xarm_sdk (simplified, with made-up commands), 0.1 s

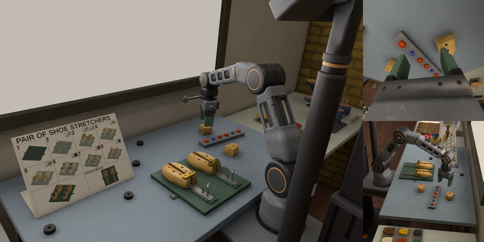R 556 -98 95, 0 0 -100, 89 -46 -1, 71. Base. Camera -316 730 600, 72 -57 -40, -60 -80 5
arm.set_servo_cartesian([556.0, -98.2, 95.0, -179.7, -0.1, 62.6])
arm.set_gripper_position(638)
base.move(0.0, 0.0, 0.0)

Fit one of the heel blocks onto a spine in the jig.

arm.set_servo_cartesian([590.8, -137.2, 92.9, -180.2, 0.0, 73.6])
